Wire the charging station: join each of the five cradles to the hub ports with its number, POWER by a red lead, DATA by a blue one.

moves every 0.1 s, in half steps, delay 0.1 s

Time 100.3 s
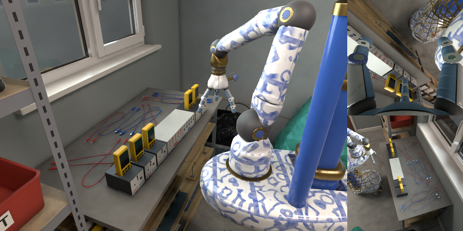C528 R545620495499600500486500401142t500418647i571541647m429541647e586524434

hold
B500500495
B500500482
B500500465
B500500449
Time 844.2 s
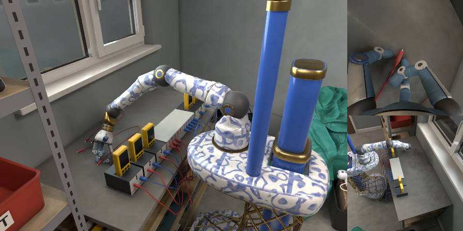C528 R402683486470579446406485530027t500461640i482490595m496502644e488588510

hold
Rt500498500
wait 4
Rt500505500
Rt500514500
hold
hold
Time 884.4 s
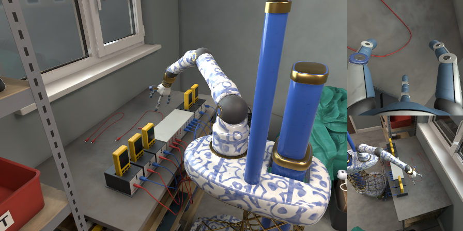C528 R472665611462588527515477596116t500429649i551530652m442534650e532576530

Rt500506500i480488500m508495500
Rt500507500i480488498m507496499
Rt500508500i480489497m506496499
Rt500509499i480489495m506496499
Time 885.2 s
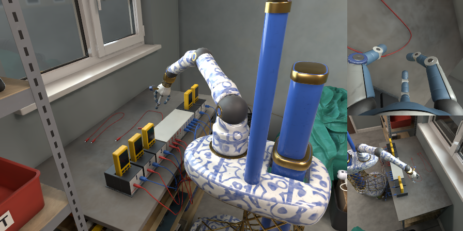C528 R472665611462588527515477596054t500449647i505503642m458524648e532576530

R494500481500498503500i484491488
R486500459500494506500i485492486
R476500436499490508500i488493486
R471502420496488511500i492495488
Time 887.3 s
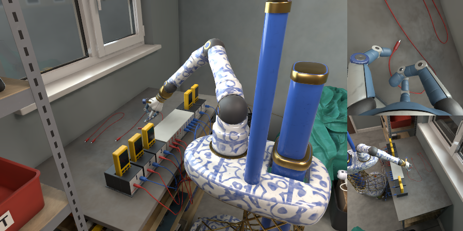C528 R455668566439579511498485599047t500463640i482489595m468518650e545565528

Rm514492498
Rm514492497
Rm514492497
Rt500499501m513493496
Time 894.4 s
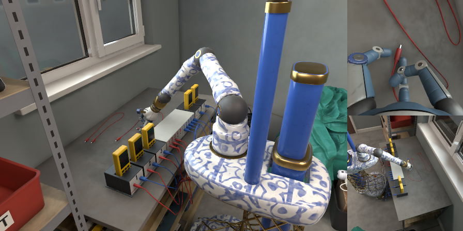C528 R447683565440579514503485599030t500457639i482489595m496503645e535575531

Rm498503500
Rm498493498
Rm499487496
R500496500m501483494
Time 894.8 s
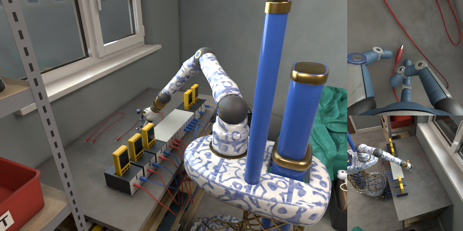C528 R447683565440579514503485599028t500463637i482489595m495507645e535575531

R500492500m502483494
Rm502497499
Rm501507503
Rm500511504
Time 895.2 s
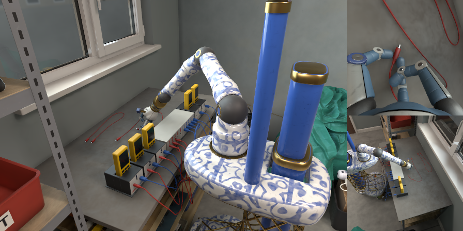C528 R447682565440579514503485599028t500463637i482489595m496492640e535575531

hold
hold
Rt500501502
Rt500502503
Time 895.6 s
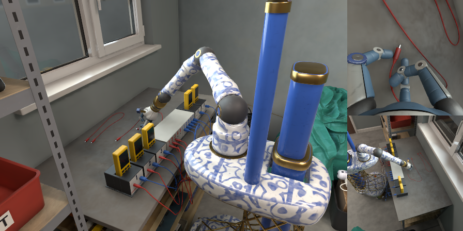C528 R447682565440579514503485599025t500464637i482489595m496501644e535575531

hold
Rt500501502
Rt500500502
hold
Rt500499501
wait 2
R500502500
R500504500
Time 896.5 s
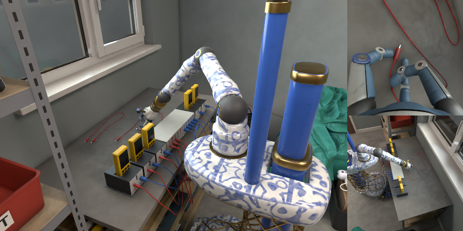C528 R447682565440579514503485599025t500464641i482489595m496501644e535575531

R500504500
R500502500
Rt500501499
Rt500502498
Rt500502498
R500500500
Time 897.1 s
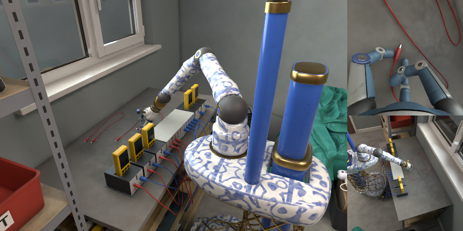C528 R447683565440579514503485599023t500467639i482489595m496501644e535575531

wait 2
R497500497498494501500
R495500494497488500500
R496500495497488500500
R496502495497490500500
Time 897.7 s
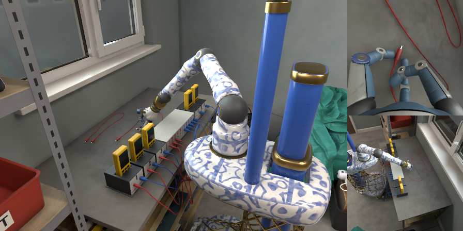C528 R446683564440579510498486599023t500467639i482489595m496501644e536577532

hold
R499500498500496500500m500501501
R499500498500496500500
R499500498m499502502
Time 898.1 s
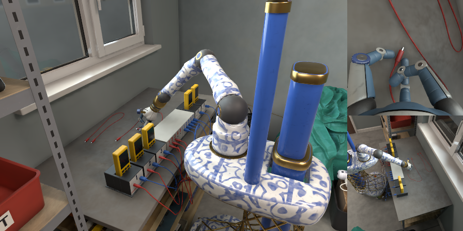C528 R446683564439579506493487599023t500467639i482489595m497502644e536578532

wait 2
R500500500m497501501
Rm497500500
Rm496499499
hold
Rm497498500
Rm498499501
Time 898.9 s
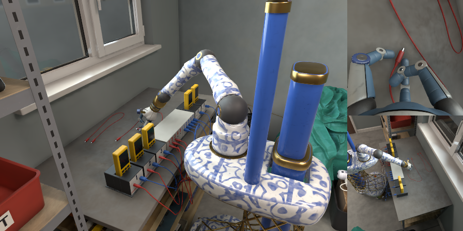C528 R445683564439579506493487599024t500467639i482489595m495502643e536578532

R500498500m499499502
Rm501500503
Rm503500502
Rm503501502
Rm502502500
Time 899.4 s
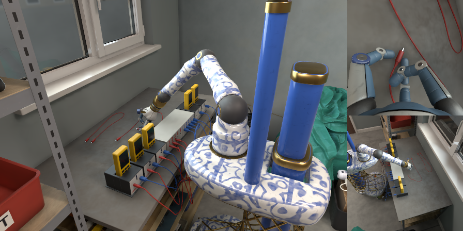C528 R446683564439579506493487599023t500467639i482489595m497502646e536578532

Rm500502499
R500500500m499500498
Rt500494501
Rt500494502
Rt500494502m499500500
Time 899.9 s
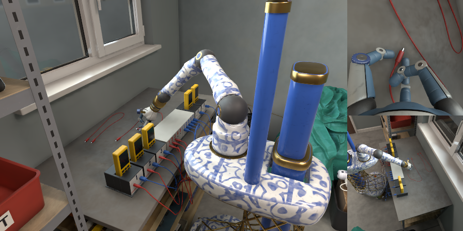C528 R445683564439579506493487599025t500464640i482489595m497502644e536578532

hold
Rt500498500
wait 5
Rt500512500
Rt500514499
hold
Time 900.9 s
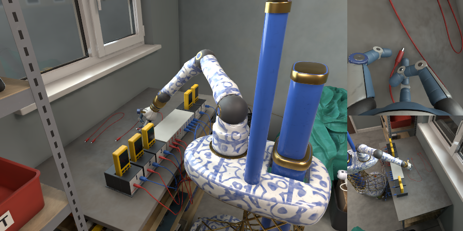C528 R445683564439579506493487599023t500466640i482489595m497502644e536578532

hold
Rt500502500
hold
hold
